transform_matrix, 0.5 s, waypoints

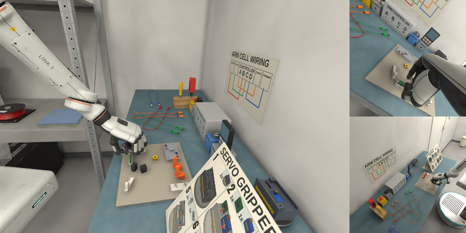R 360 368 55, 0 0 -100, 96 27 0, 3, tips 24 49 155, 25 85 157, 9 62 105, -14 57 94, -30 55 85. Base. Camera 581 -190 518, -7 90 -44, 100 9 4
matrix: -0.265 0.964 0.004 0.360 0.964 0.265 0.003 0.368 0.002 0.005 -1.000 0.055; gripper: 0.003; thumb: 0.024 0.049 0.155; index: 0.025 0.085 0.157; middle: 0.009 0.062 0.105; ring: -0.014 0.057 0.094; little: -0.030 0.055 0.085
base: 0.000 0.000 0.000

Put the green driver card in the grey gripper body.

matrix: -0.265 0.964 0.002 0.360 0.964 0.265 0.000 0.366 -0.001 0.002 -1.000 0.031; index: 0.025 0.084 0.157; middle: 0.009 0.062 0.106
